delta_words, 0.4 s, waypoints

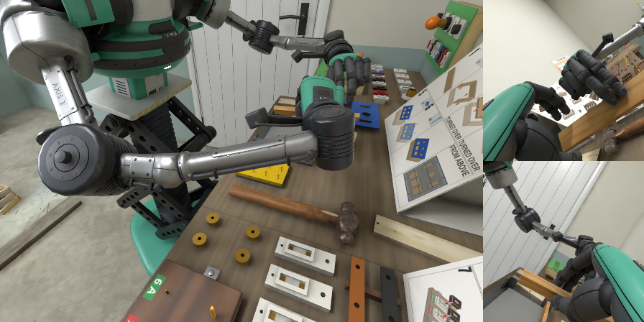R 126 225 458, 4 71 71, 19 -70 69, 5, tips 15 37 124, 23 56 126, 6 56 125, -10 42 56, -22 42 51. L 212 215 466, -2 70 -71, 18 70 69, 50, tips 15 -14 124, 24 -79 125, 6 -79 126, -10 -41 66, -21 -39 59. Base. Camera 1185, -1 62 78, 100 2 0

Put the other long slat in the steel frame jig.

R left 3 down 5 away 13 tipnear 2 cw 6 tipleft 3 close 5t503521492i498488496m499491496r500500500l500500500 L right 27 up 11 away 83 tipaway 15 ccw 21 tipleft 8t500500500i500500500m500500500l500500500 B500500500
